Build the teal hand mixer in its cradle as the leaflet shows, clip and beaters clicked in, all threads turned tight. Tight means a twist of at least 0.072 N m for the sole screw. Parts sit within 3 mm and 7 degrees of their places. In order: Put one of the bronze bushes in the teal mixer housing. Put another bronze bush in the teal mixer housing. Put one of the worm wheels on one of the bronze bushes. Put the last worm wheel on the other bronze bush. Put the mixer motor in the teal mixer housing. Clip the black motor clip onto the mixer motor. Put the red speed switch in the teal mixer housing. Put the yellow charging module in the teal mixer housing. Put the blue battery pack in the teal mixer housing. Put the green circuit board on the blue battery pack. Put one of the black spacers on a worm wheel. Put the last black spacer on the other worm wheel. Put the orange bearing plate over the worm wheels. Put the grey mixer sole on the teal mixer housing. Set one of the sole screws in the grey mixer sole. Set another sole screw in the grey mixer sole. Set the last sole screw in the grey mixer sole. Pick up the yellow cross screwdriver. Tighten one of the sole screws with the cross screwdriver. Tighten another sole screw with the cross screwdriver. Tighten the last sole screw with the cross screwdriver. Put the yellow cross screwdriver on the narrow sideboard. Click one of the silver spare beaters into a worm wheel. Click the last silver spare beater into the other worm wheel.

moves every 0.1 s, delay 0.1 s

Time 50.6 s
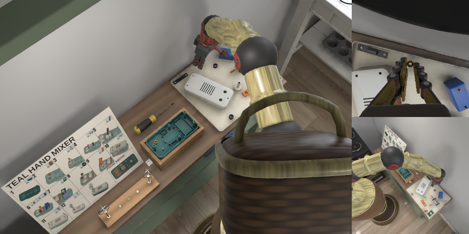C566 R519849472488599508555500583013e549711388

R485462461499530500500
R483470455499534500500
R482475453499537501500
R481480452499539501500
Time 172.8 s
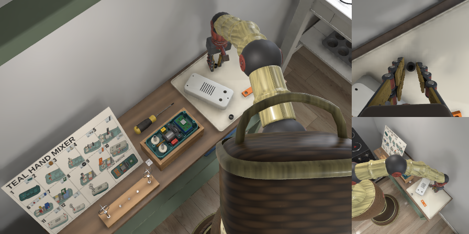C566 R537857474500600500595500530022e553721393

hold
hold
R501497499500500500495
R501490499
R500480499
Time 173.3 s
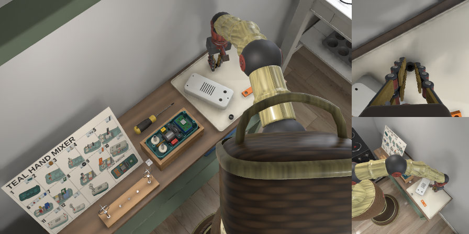C566 R537856474500600500595500530018e554721393

R497466495
R493457489500501500500
R488454480500502500500
R483456472
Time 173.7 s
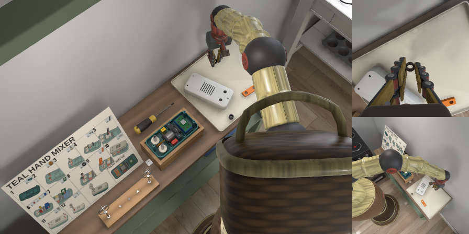C566 R535845473500600500595500530017e554713388

R479461467499502500500
R476466463499503500500
R474472461499503500500
R473475459499503500500
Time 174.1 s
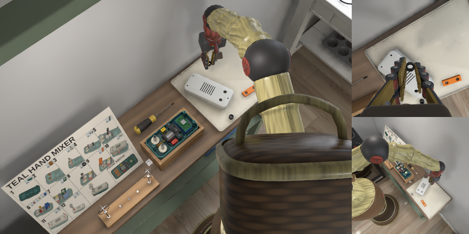C566 R528829460500600501596500527017e551698376

R472479457
R472481456499503500500
R472483455499503501500
R471485455499503501500
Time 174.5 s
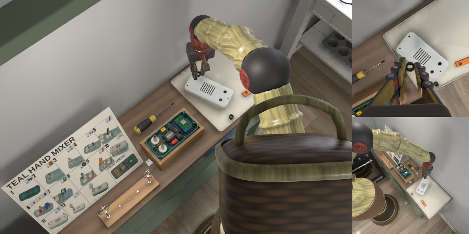C566 R515820441501600501598499522017e547687363

R471487455498503501500
R471489455498503500500
R471491455499503500500
R471492455499503500500
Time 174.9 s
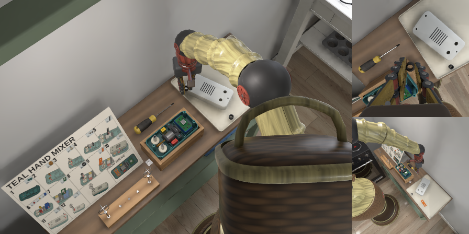C566 R503815422500600501598499518017e544680351

R471493454499503501500
R471494454499503501500
R471496454
R471498455499502501500
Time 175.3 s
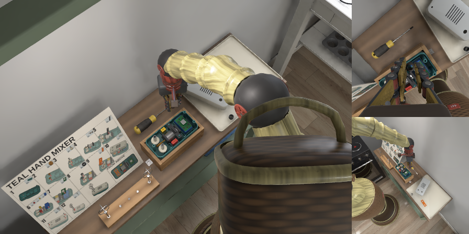C566 R493813406500600501599499514017e541676340

R471501455499502501500
R472503456499502501500
R477506463
R483509472
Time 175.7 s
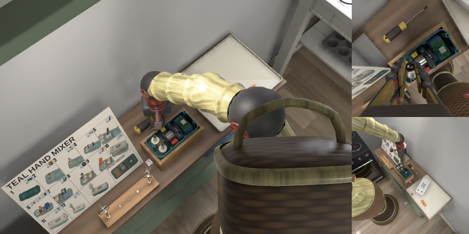C566 R480814385500600501599500511017e538674332

R492513485
R497514494
R501509499
hold
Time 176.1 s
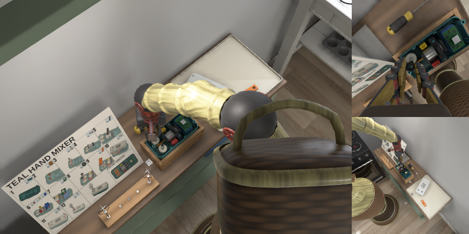C566 R476819380500600500599500511017e534676331

R502498499500501500500
hold
R501498499500500500500
R501499500
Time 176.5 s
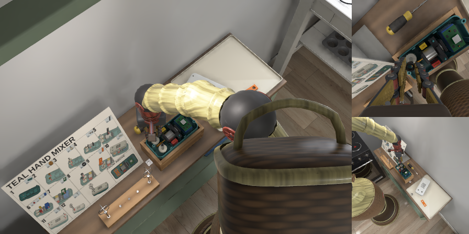C566 R476820380500600500599500511017e534676331

R502500500
R503502500
R503504499
R502505499
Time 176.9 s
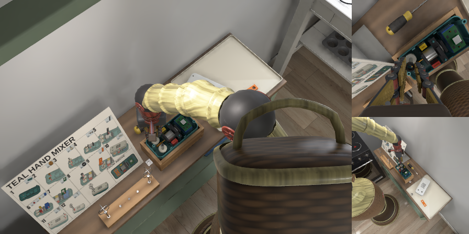C566 R477821380500600500599500511017e533676331

R501504499
R501504499
R502504499
R502504499
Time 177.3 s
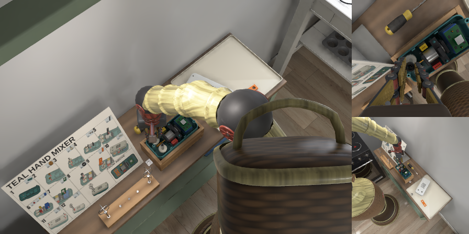C566 R477823380500600500599500511017e532677332

R501504500
R501504500
R501504499
R501503499
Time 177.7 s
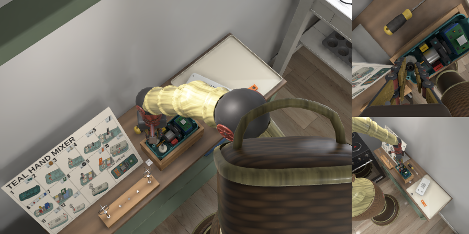C566 R477826380500600500599500511017e531679333

R502504499
R502504499
R502504499
R501504499
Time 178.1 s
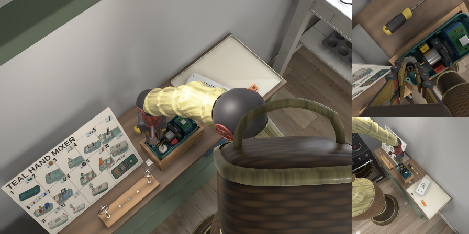C566 R477828380500600500599500511017e530680334

R501504499
R501504499
R501506499
R501507500
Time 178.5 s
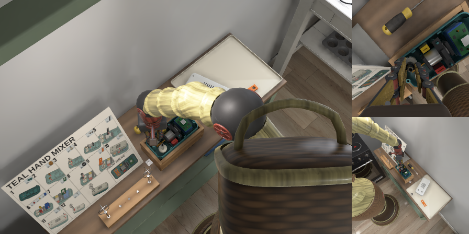C566 R477830379500600500599500511017e529680335

R501502500
hold
hold
hold
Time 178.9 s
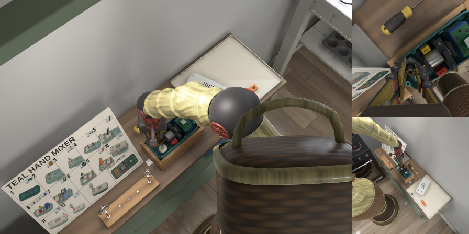C566 R477832380500600500599500511017e529681336

hold
hold
hold
R502498500
hold
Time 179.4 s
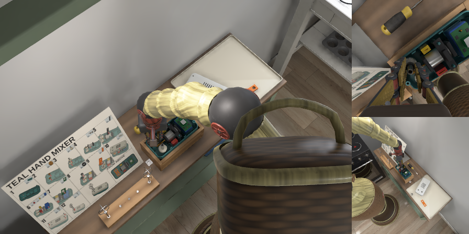C566 R477832380500600500599500511017e529681336

hold
hold
R501499500500500500510
R501499500500500500506
hold
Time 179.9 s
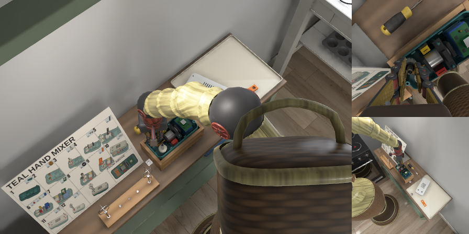C566 R477832380500600500599500511017e529681336

R502498499
hold
hold
R501493499
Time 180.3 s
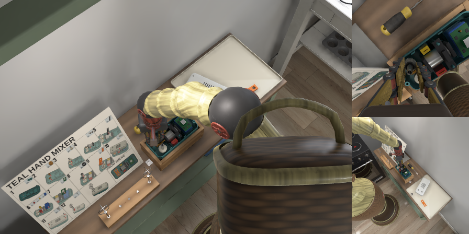C566 R477832380500600500599500511024e529681336

R501484499
R502476500
R503472500
R511476503
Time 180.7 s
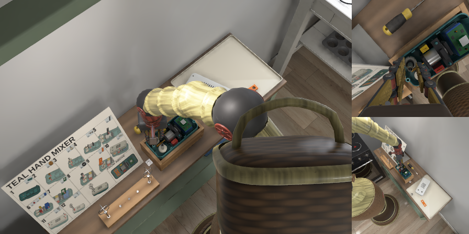C566 R477826380500600500599500511024e531679334

R522482509500499500500
R536490516500497500500
R546495521500496500500
R552498523500495499500
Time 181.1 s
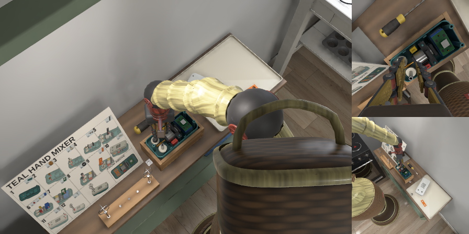C566 R485819384500600500599500513024e538675332

R553500523500494499500
R553503523501494499500
R553505523501494499500
R552507523501493499500
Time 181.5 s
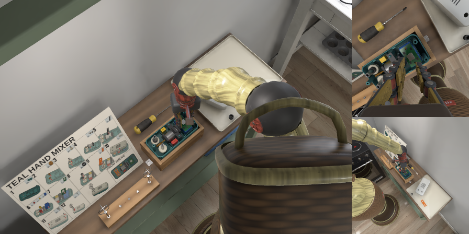C566 R505820394499600499598501520024e547673335

R552509523501493499500
R552513522501493499500
R551516522501493498500
R549520522501494498500
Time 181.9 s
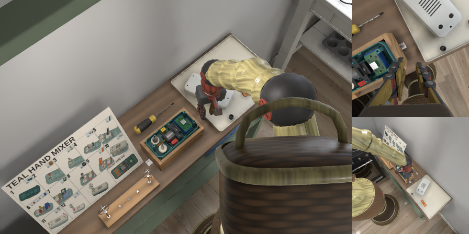C566 R526824404499600499595501530024e554675341

R547524521501494499500
R541531518501495499500
R532537514501496499500
R521536508501497499500
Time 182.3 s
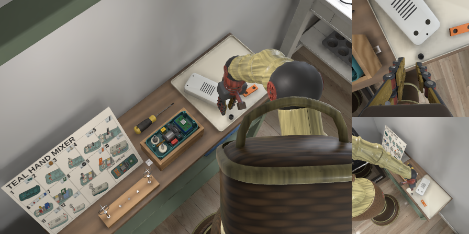C566 R544834413499600499593501538024e560681351

R510528503
R503517500
R500506499
hold
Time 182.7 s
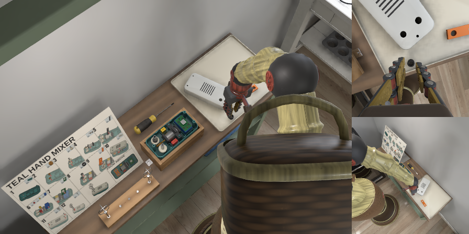C566 R550846415499600500592501540024e561688360

R500499499
hold
hold
hold
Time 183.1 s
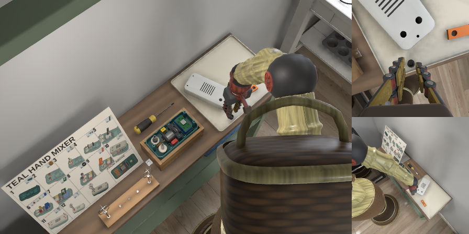C566 R550847415500600500592500540024e561688360

R500499499
hold
R500499499
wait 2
R501502499500500500509
R501506499
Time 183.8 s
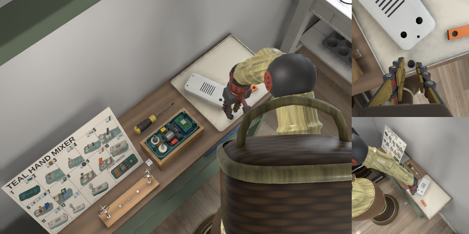C566 R550847415500600500592500540024e561688360

R502510499
R502510499
R501511499
R500511499500500500500
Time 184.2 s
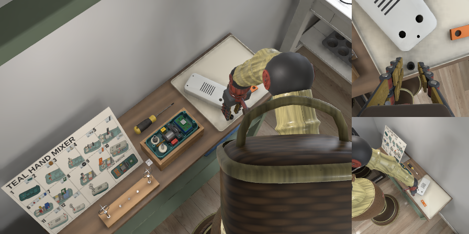C566 R550852415500600500592500540033e560691363

R500510499
R500508499
R500504499
hold
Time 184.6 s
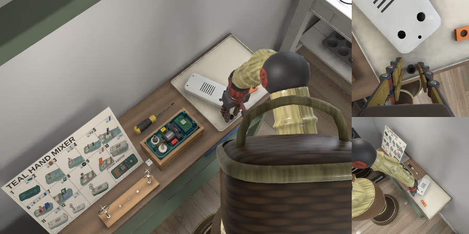C566 R550856415500600500592500540033e560694366

hold
hold
R501499499500500500482
R502499500
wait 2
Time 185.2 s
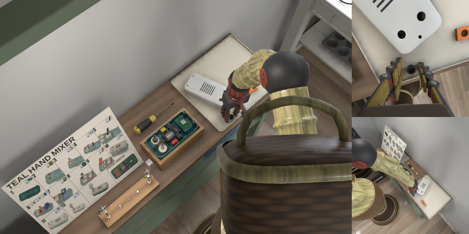C566 R550856415500600500592500540033e560694366

hold
hold
hold
R500497499
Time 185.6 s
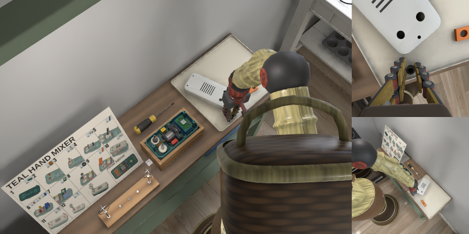C566 R550856415500600500592500540019e560694366

R500490499500500500493
R500480498500499500504
R497467497500496500500
R492458494500492500500
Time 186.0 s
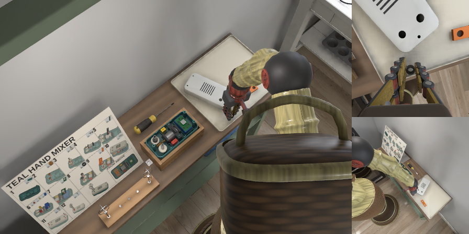C566 R550851415500600500591500541019e560692364

R484454489500488500500
R477456484499485500500
R470460481499483500500
R467466479499482500500
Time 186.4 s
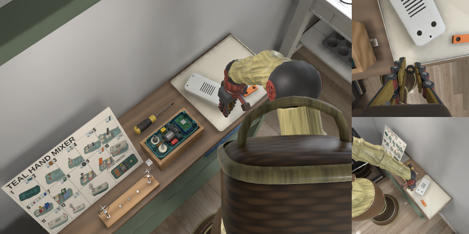C566 R543834410500600500583500556018e559681351

R465471478499482500500
R464475478499482500500
R464480477499481501500
R464483477499481501500
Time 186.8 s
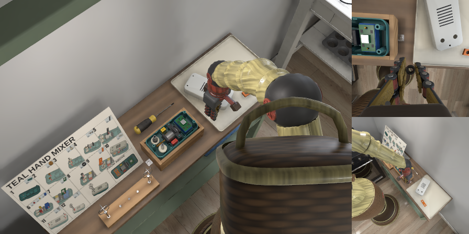C566 R528823401501600501565499576019e555674339

R464485477499481501500
R463486476499482501500
R461488474499482501500
R459490474500481501500
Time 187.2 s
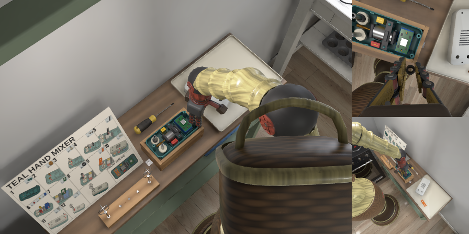C566 R515817393501600500546499589019e552671332

R458492473499481501500
R456494472499482501500
R456497472499484501500
R458500473499487501500
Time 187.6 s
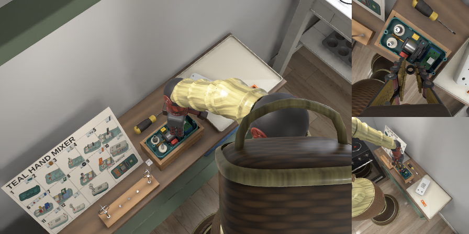C566 R495814381501600500519499598019e547670327

R466503477499490501500
R475507483499494501500
R488511490500497501500
R496512497500499501500
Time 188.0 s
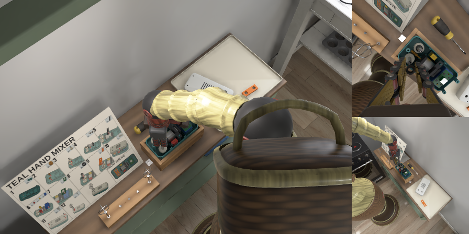C566 R482817372501600500507500600019e540672325

R501508499
hold
hold
hold
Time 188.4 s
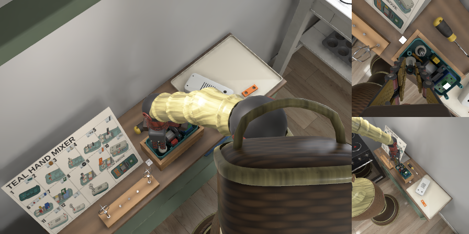C566 R482820372500600500506500600018e538673326

hold
hold
hold
R502498500
hold
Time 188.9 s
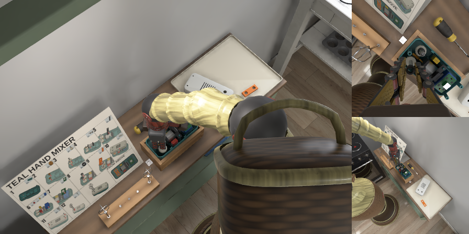C566 R482820372500600500506500600019e538673326

hold
hold
R501500499
R501502500
R502503500
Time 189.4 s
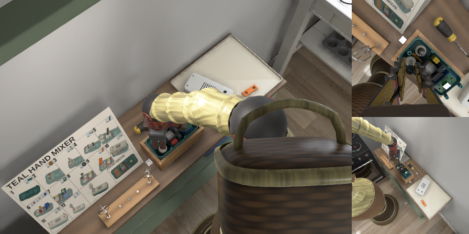C566 R482820372500600500507500600019e538673327

R502504500
R502504499
R501504499
R501504499
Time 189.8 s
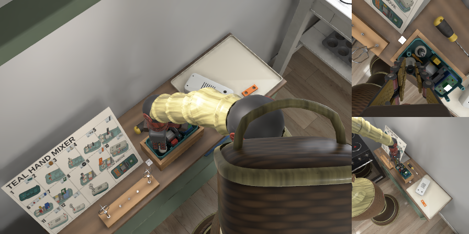C566 R482822372500600500507500600018e537674328

R501505499
R502505499
R502504499
R502504499
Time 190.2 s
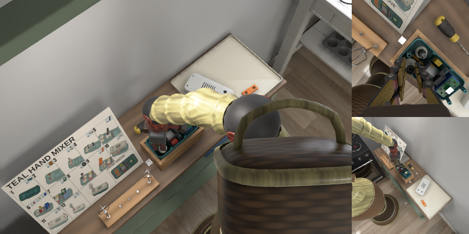C566 R482825372500600500506500600019e535675329

R501504499
R501504499
R501504499
R501504499
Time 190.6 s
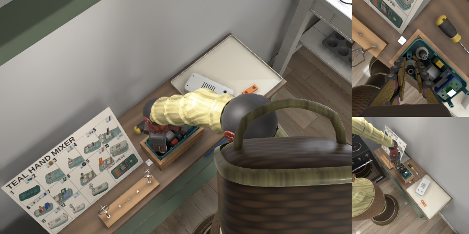C566 R482827372500600500507500600018e534676329

R501504500
R502504500
R502504499
R502504499
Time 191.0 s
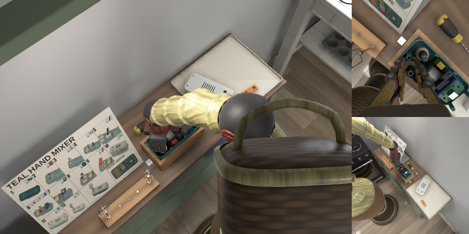C566 R482830372500600500506500600018e533678330

R501505499
R501503499
R501501499
hold
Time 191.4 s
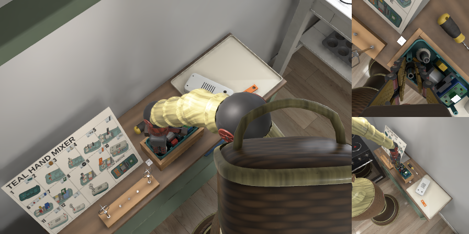C566 R482832372500600500507500600018e532679331

hold
hold
R501498500500500500510
R501498500500500500505
hold
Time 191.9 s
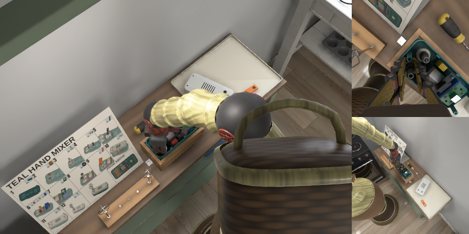C566 R482832372500600500506500600018e532679331

hold
R502493499
R502484499
R502475500
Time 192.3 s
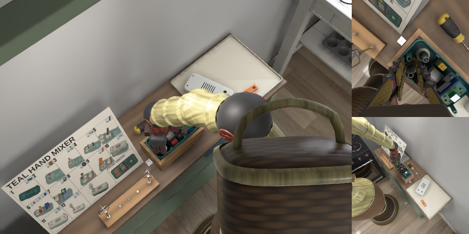C566 R482830372500600500506500600024e532678331

R504472500
R511474507500499500500
R523481516500497500500
R534488525500495500500
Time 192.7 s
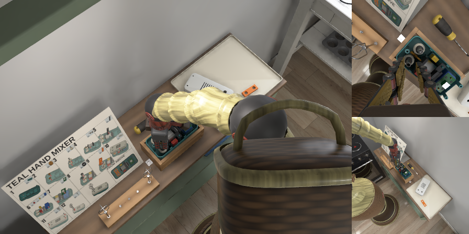C566 R485820374500600500505500600024e538674327

R542492531500493500500
R546495535500492499500
R547497535501491499500
R547499535501490499500
